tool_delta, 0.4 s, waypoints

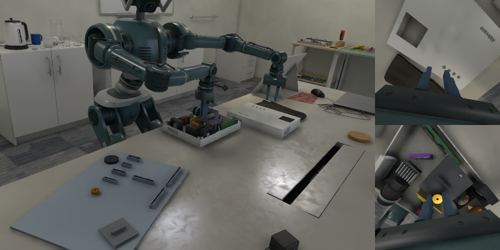R 110 497 1286, 0 100 0, 27 0 -96, 22. L 468 461 1493, 0 100 0, -95 0 30, 30. Base. Camera 578, 3 40 92, 100 -7 0

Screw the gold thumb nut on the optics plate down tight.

R500500500500500520490 L500500500 B500500500
